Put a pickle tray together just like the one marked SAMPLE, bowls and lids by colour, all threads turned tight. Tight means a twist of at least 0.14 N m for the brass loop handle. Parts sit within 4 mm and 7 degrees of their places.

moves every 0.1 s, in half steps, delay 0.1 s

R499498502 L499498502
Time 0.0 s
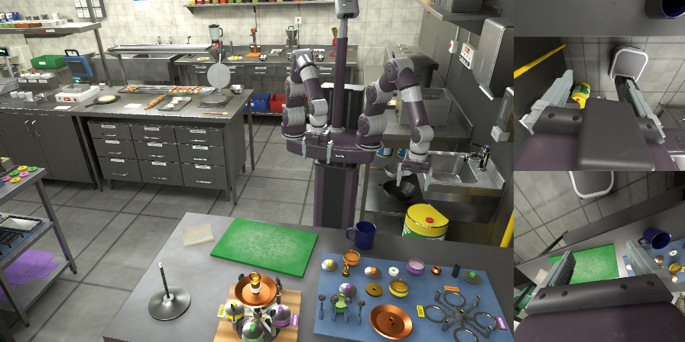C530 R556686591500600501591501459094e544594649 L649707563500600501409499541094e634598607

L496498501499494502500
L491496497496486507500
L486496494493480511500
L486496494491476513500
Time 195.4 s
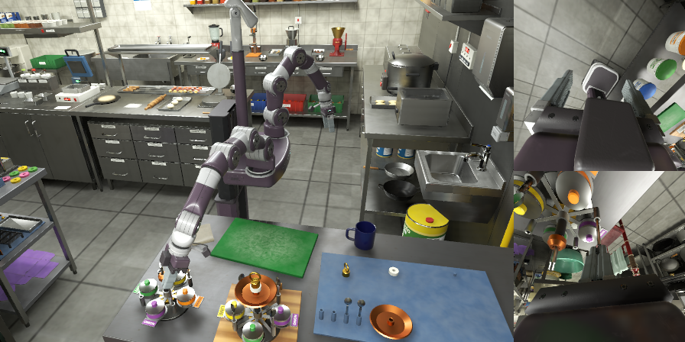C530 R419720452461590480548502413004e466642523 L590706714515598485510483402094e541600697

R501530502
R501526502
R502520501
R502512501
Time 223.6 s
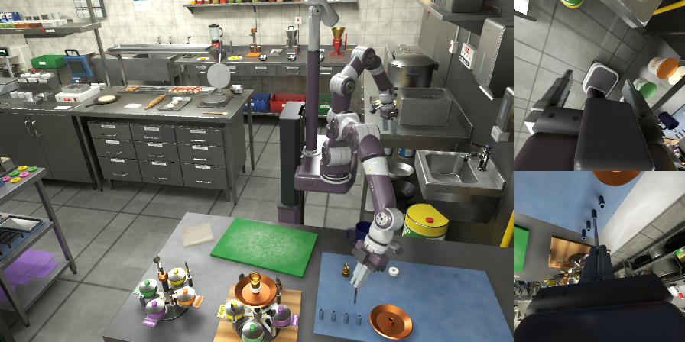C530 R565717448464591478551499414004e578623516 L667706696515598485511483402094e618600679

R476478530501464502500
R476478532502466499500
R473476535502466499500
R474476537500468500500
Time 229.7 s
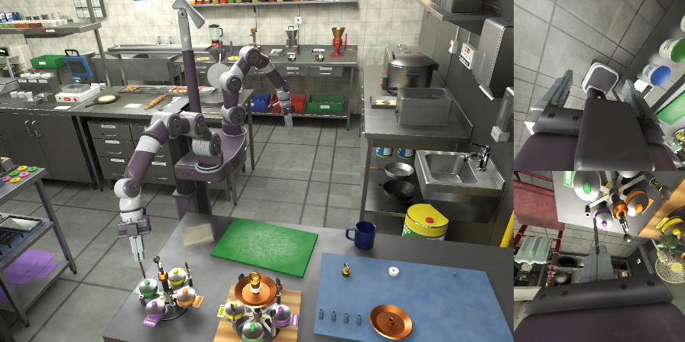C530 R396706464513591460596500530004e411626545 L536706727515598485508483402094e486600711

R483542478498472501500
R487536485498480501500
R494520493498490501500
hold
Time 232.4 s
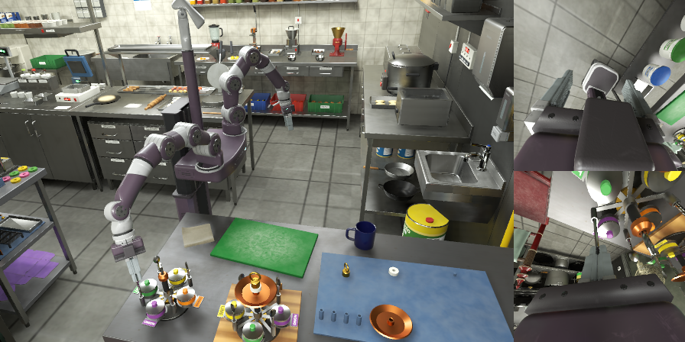C530 R394720460520591463588500548004e407638539 L535706727515598485508483402094e486600711

R501526504
R502530501
R502526501
R503516503
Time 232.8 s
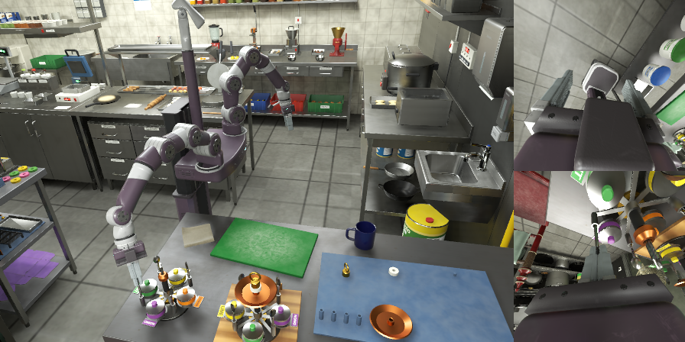C530 R394727460520591463588500547004e407642538 L535706727515598485508483402094e486600711

R503510503
R503506503
R502504501500500500511
hold
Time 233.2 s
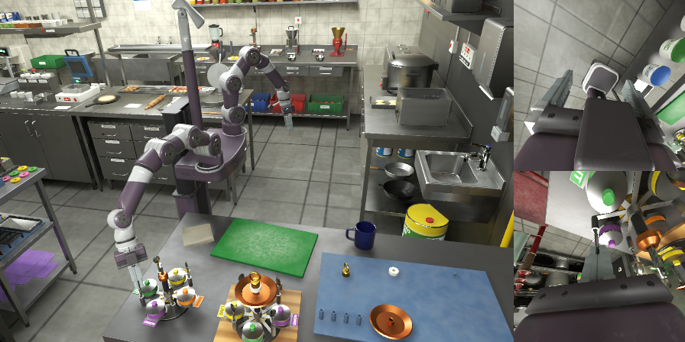C530 R394729460520591463588500547016e407643538 L535706727515598485508483402094e486600711

R501498502
hold
hold
R501496502
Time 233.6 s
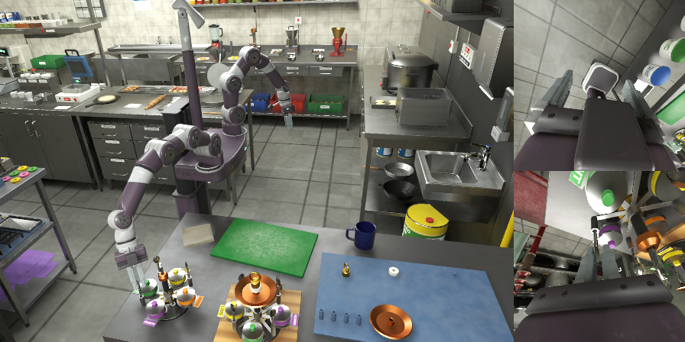C530 R394729460520591463588500547015e407643538 L535706727515598485508483402094e486600711

hold
hold
R501486502
R501472502
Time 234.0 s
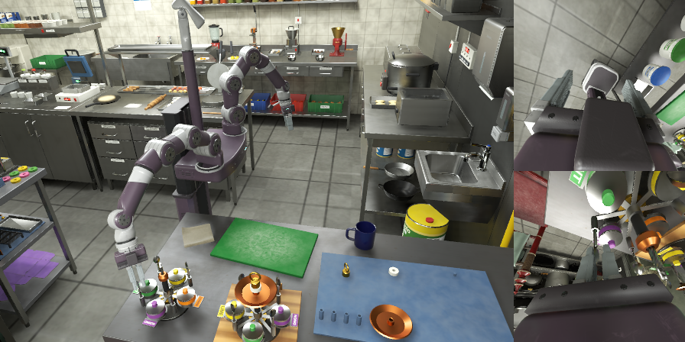C530 R394728460520591463588500547015e407643538 L535706727515598485508483402094e486600711

R501456504
R506446505
R523432508
R547428511502502499500
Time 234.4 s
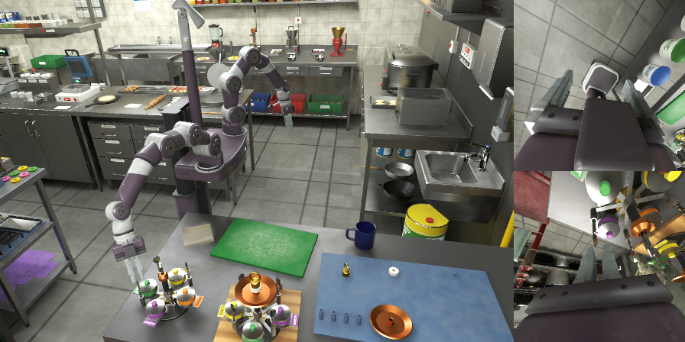C530 R396717461520591462588500547015e409635540 L535706727515598485508483402094e486600711

R572438518
R592454521502502501500
R601474524502504501500
R604490525
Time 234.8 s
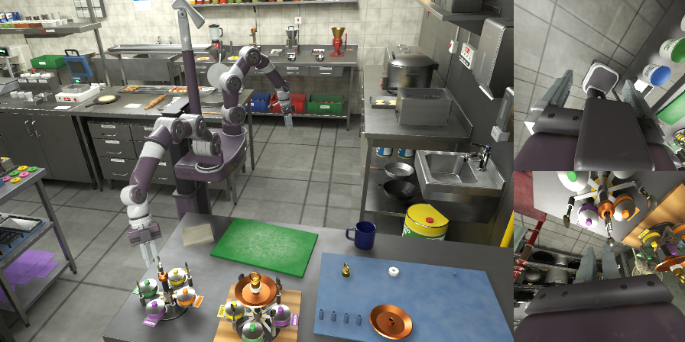C530 R414707464518591463589501545015e420622545 L536706727515598485508483402094e486600711

R606500525504502499500
R605508523504502501500
R603514524504502501500
R602518526504502499500
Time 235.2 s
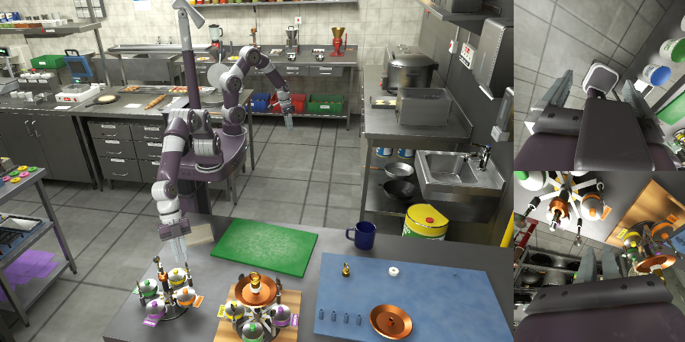C530 R436709469516592465590501543015e432617548 L536706727515598485508483402094e486600711

R602522526504504499500
R601524524502504501500
R601526522502502501500
R599530525504502499500
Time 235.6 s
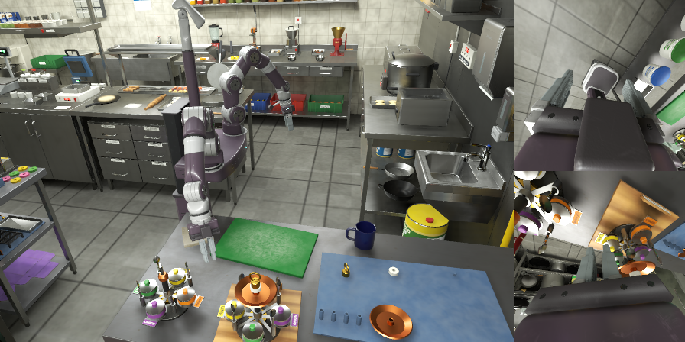C530 R458714474514593466592501540015e443618548 L536706727515598485508483402094e486600711

R599530523
R599532523502500499500
R599532523502498499500
R597534523502496499500
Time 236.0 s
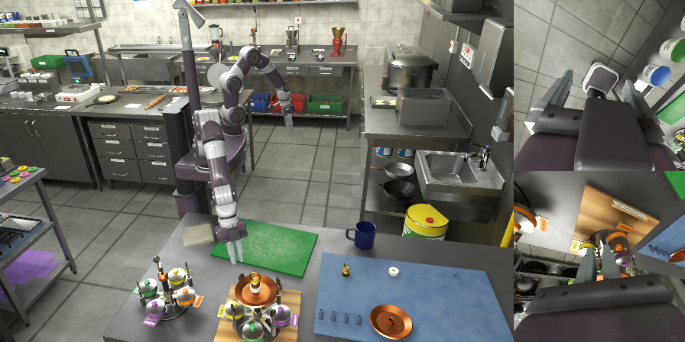C530 R480722478514594468592500540015e455622547 L536706727515598485508483402094e486600711

R586530522502496499500
R572526518502496499500
R554520513
R536514510
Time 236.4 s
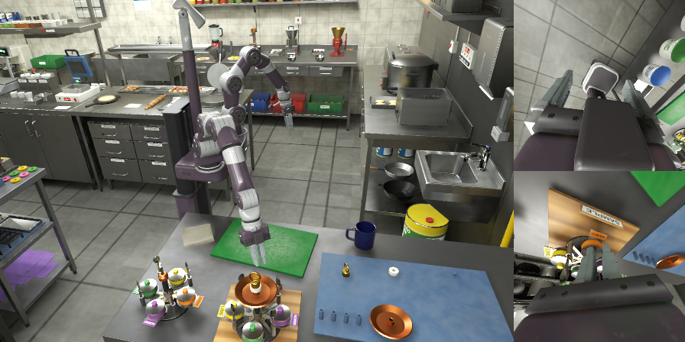C530 R496728482514594470591500542015e465627546 L536707727515598485508483402094e486600711

R519506507
hold
hold
hold
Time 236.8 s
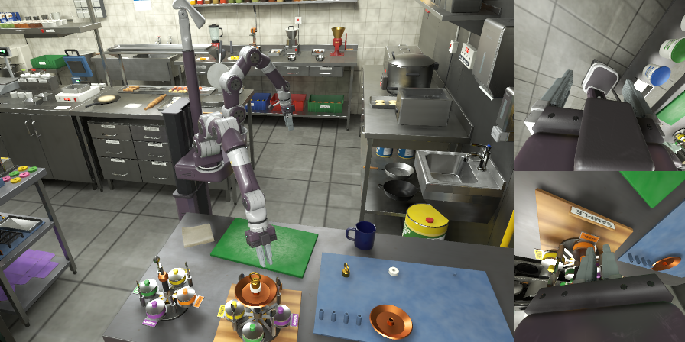C530 R499729482514594470591500542015e466628546 L536706727515598485508483402094e486600711

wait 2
R496498499
hold
R496498501
hold
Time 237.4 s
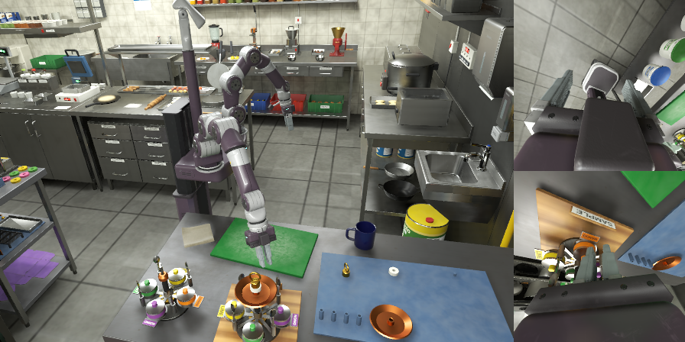C530 R498729482514594470591500542015e466628546 L536706727515598485508483402094e486600711

hold
hold
B505500500
B514500500
B524500501
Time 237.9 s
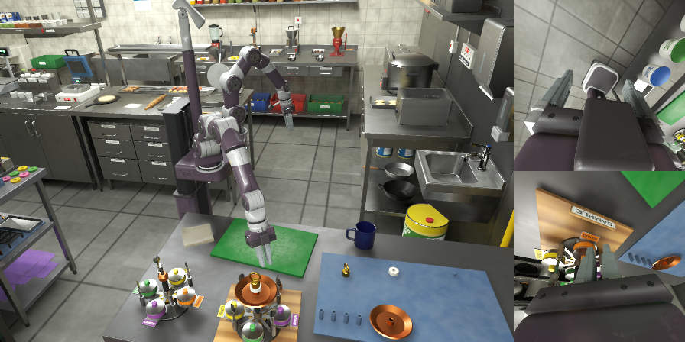C530 R499729482515594470591499542015e468628545 L537706727515598485508483402094e489600710

B534500502
B543500502
B550500502
B556499502
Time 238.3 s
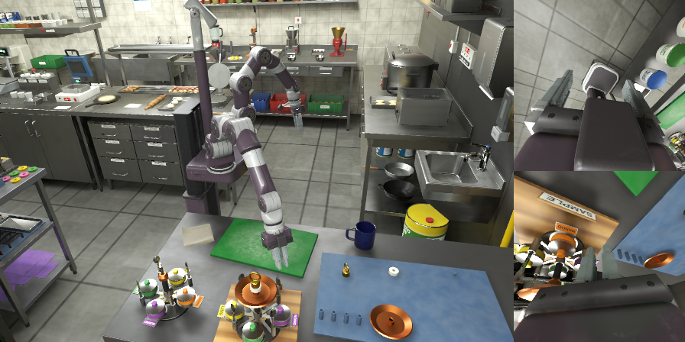C530 R518729478515594470591500543015e486628541 L555706723515598485509483402094e505600706

B561499502
B564500502
B565500502
B566500502
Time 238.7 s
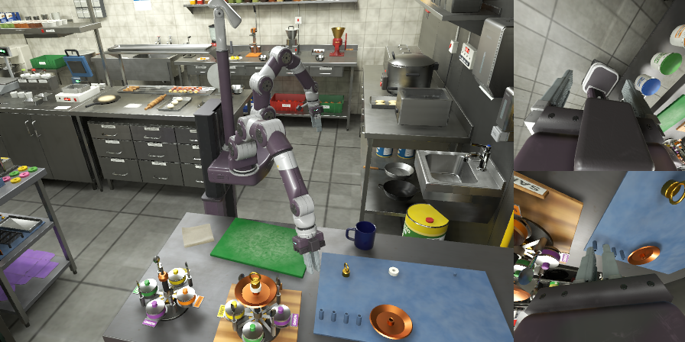C530 R546729471515594470590500543015e513628535 L581706716515598485510483402094e531600700

B564500503
B560500503
B555499502
B549499501
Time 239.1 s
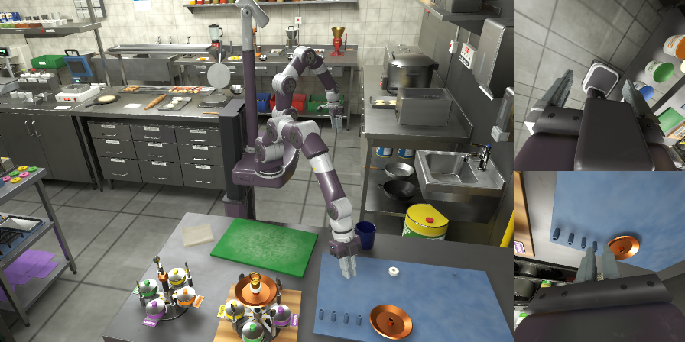C530 R573729465515594470590500544015e539628529 L606707711515598485510483402094e556600694

B542500501
B533500502
B524500501
B514500501
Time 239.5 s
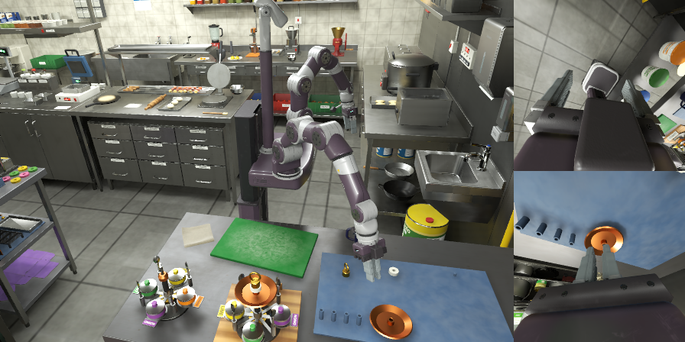C530 R588729462515594470590500544015e554628525 L620707707515598485511483402094e570600690

hold
hold
hold
hold
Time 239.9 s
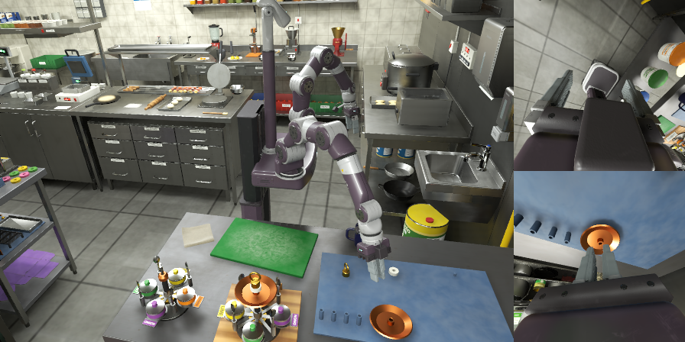C530 R588729462515594470590500544015e555628525 L620706708515598485511483402094e571600690

hold
hold
hold
hold
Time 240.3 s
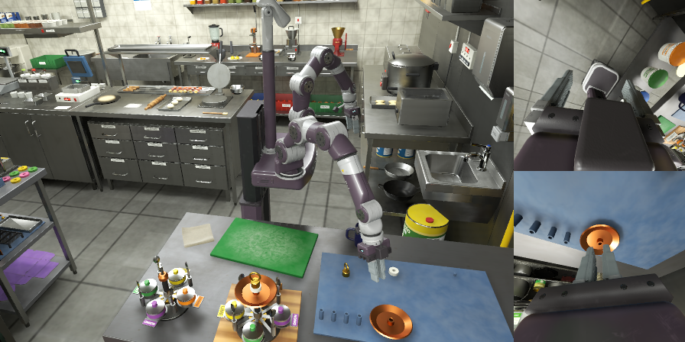C530 R589729462515594470590500544015e555628525 L621707707515598485511483402094e572600690

R500506494500500500540
R507518481500500500540
R513532467500500500540
R516542456498500499510
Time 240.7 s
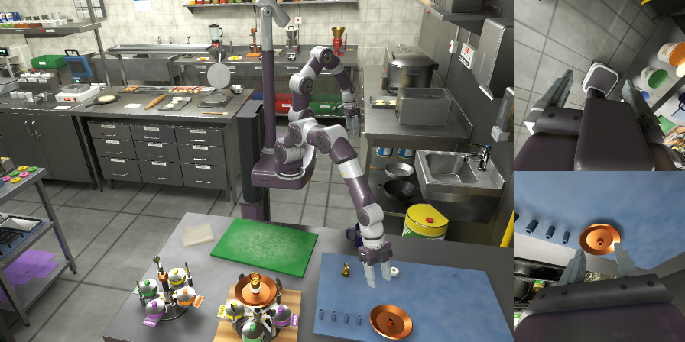C530 R591733458515594470590500544061e557634522 L621706708515598485511483402094e572600690

R518548449
R518548449498502499500
R515540458
R510528470
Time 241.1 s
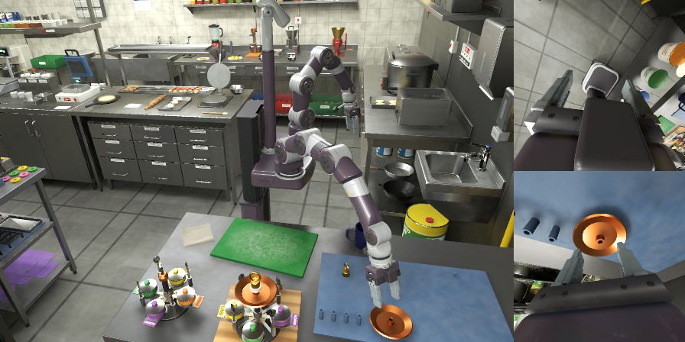C530 R595744447515594470590500543062e559649515 L621706707515598485511483402094e572600690

R506512486
R501502498
hold
hold
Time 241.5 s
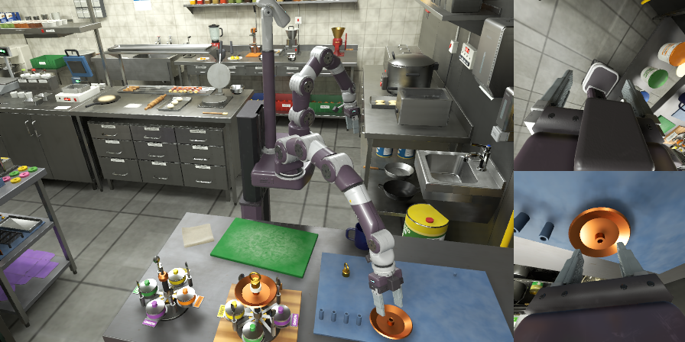C530 R595746445515594469590500543062e560653514 L621706707515598485511483402094e572600690

hold
hold
R500498500
hold
hold
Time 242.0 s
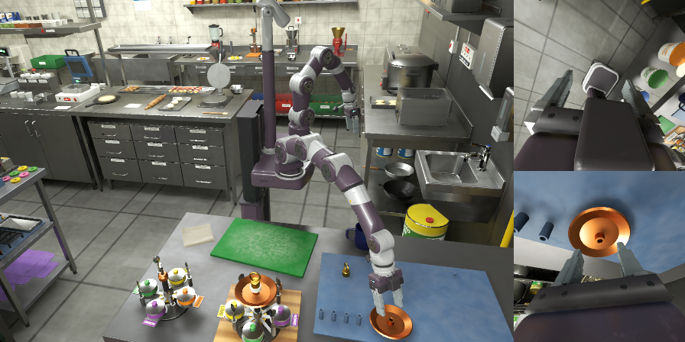C530 R596746445515594469590500543062e560653514 L621706707515598485511483402094e572600690

R499496502
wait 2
R503510495500500500471
R507522489
R507534489
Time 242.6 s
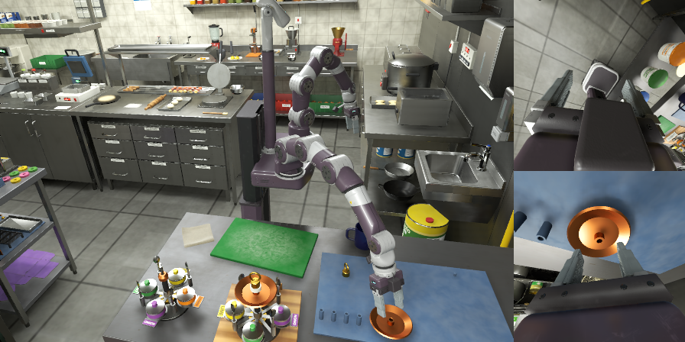C530 R597748444515594470590500543033e560657513 L621706707515598485511483402094e572600690

R506538492
R503532495
R502522499
R500512500
